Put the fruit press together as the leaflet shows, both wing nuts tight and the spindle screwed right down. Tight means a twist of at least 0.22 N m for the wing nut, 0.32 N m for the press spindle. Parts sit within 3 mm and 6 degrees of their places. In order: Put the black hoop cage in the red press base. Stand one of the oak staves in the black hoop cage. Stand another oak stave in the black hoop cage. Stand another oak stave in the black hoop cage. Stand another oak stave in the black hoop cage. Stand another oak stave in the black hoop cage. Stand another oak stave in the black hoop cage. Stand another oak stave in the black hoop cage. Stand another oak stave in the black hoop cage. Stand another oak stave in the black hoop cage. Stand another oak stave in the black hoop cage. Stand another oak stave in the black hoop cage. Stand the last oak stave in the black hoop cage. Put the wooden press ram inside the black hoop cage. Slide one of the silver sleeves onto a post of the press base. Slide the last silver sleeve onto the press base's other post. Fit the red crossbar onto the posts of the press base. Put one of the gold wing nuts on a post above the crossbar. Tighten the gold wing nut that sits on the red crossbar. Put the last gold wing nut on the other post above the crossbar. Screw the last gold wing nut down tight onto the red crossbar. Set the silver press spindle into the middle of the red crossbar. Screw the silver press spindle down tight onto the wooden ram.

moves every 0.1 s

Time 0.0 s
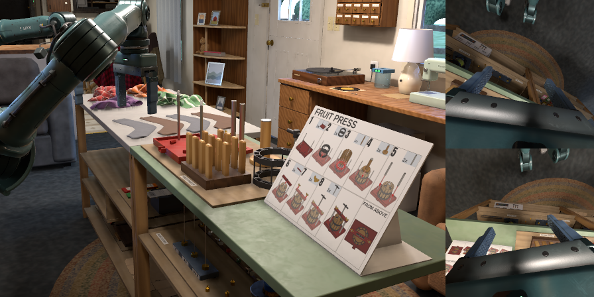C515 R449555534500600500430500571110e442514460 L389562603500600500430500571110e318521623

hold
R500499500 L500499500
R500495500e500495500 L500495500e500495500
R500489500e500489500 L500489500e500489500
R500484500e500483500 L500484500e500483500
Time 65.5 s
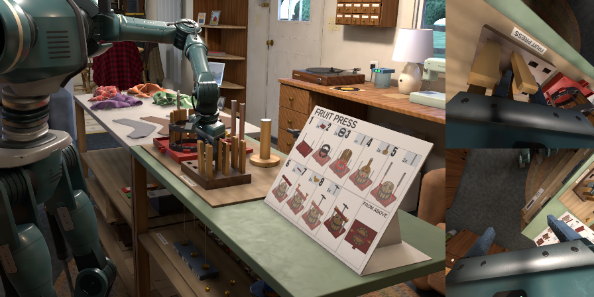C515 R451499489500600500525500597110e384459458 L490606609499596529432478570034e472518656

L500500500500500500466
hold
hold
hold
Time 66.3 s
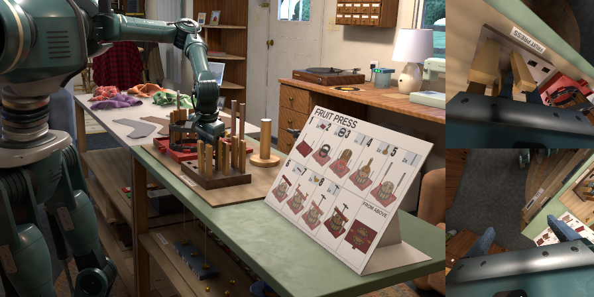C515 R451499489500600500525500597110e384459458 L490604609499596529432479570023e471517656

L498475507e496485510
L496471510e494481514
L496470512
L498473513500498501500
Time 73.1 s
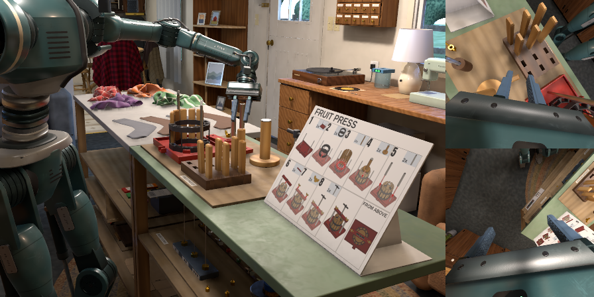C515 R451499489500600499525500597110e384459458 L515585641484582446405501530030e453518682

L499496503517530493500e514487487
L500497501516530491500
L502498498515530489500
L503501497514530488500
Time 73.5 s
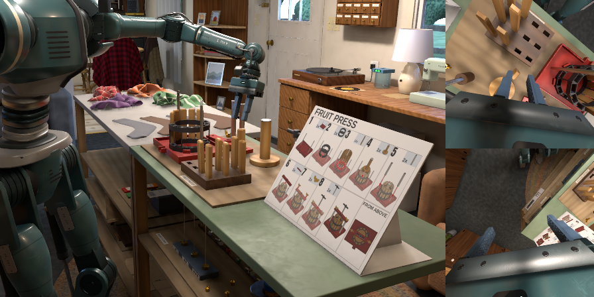C515 R451499489500600499525500597110e384459458 L515583641479596479430501572030e458513677

L505503497513530486500
L505506498511530485500
L504507499508527486500
L503507501505522488500
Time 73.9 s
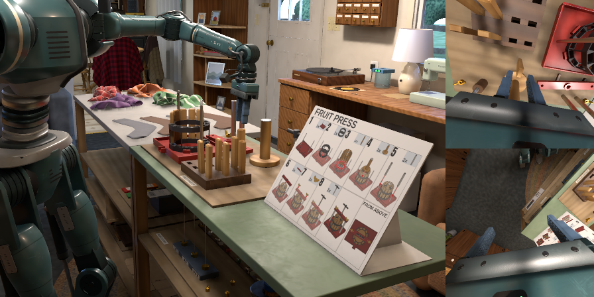C515 R451499489500600500525500597110e384459458 L517586640495600499465499594030e458512677

L502506501503514492500
L500506501
L500505500500501499500
hold
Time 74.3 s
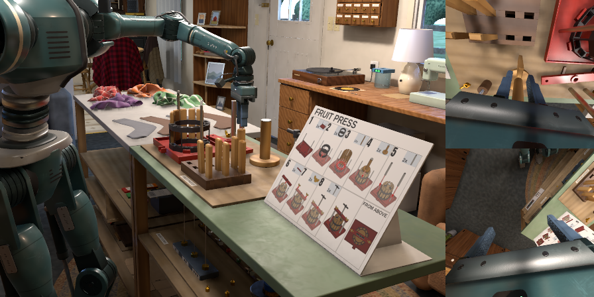C515 R451499489500600500525500597110e384459458 L518588641501600501473499596030e457512679

L500500500500500500500
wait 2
L499506500
L499512500
L499516501500500501500
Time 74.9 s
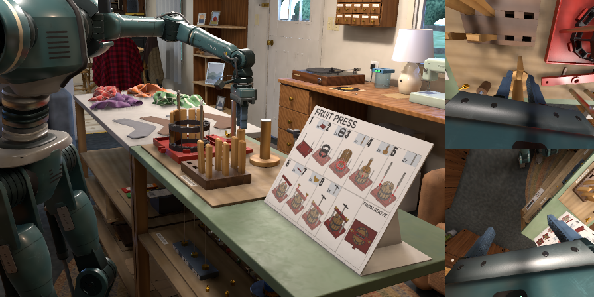C515 R451499489500600500525500597110e384459458 L517590641500600501473499596030e457513679

L500515500
L500511500
L500506500
L500503500
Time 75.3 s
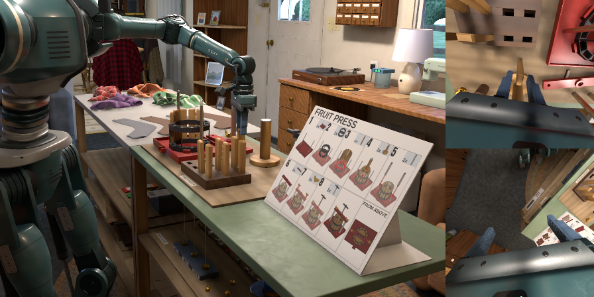C515 R451499489500600500525500597110e384459458 L517595641500600501473499596030e458515678

hold
hold
L500500500500500500470
hold
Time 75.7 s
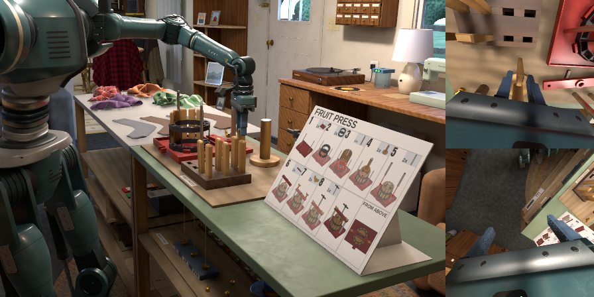C515 R451499489500600500525500597110e384459458 L517595641500600501473499596025e458515677

hold
hold
hold
hold
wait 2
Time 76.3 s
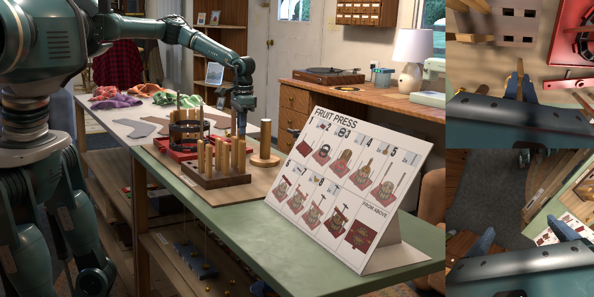C515 R451499489500600500525500597110e384459458 L517595641500600501473499596011e458515677

L500490500e500493501
L500478501500498500500
L499461502500490500500
L495452504500481500500
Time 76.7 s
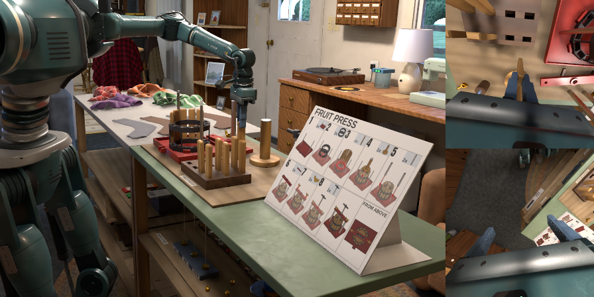C515 R451499489500600500525500597110e384459458 L517587641500600501468499595011e456511679

L484453513500473500500
L472463524500468500500
L463473531500466500500
L458480534500466500500
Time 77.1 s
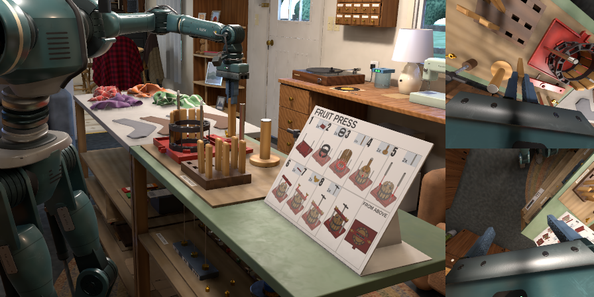C515 R451499489500600500525500597110e384459458 L507570650500600500431500572011e444508689

L455483532500466501500
L453484530501466501500
L452483528501466500500
L451483526500466500500
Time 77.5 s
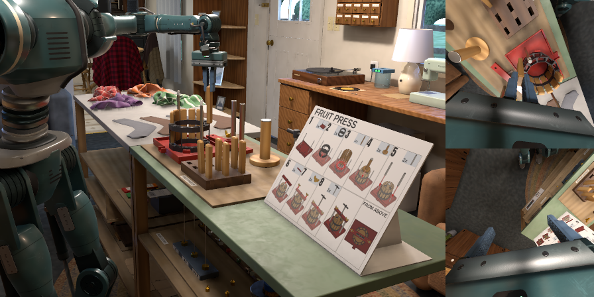C515 R451499489500600500525500597110e384459458 L488563663501600501405500531011e423511700

L449484522500466501500
L448485520500467501500e449517504
L450488517500468500500e450517500
L455496514500470500500e450509498
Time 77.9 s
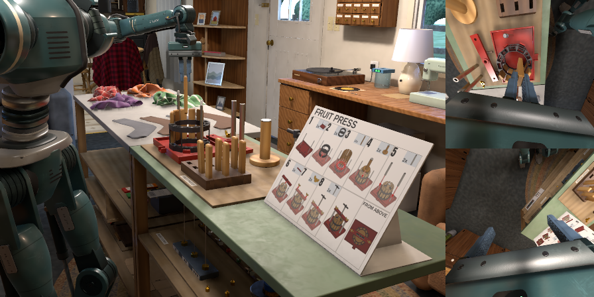C515 R451499489500600500525500597110e384459458 L467557671501600501401501483011e400518702

L468509509500476501500
L484519504500483501500
L495519501500491501500
L499512501
